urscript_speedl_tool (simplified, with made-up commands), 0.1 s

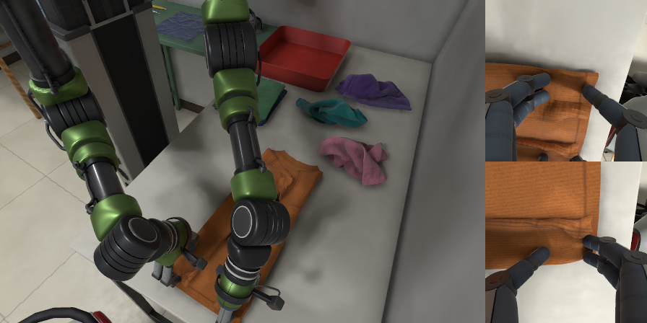R -136 638 246, 0 100 0, -52 0 -85, 40, tips 0 -29 146, 12 28 147, -12 28 147. L -7 638 168, 0 100 0, -52 0 -85, 40, tips 0 29 146, 12 -27 147, -12 -28 147. Base. Camera 659, 0 76 65, 100 0 0

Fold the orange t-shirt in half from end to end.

right: speedl(in_tool([0.000, 0.000, 0.000, 0.00, 0.00, 0.00]), a=5)
right: rq_move(174)
right: set_thumb([0.000, 0.000, 0.000])
right: set_index([0.000, 0.000, 0.000])
right: set_middle([0.000, 0.000, 0.000])
left: speedl(in_tool([-0.004, -0.004, -0.001, 0.00, 0.00, 0.00]), a=5)
left: rq_move(173)
left: set_thumb([0.000, 0.000, 0.000])
left: set_index([0.000, 0.000, 0.000])
left: set_middle([0.000, 0.000, 0.000])
set_base([0.000, 0.000, 0.00])
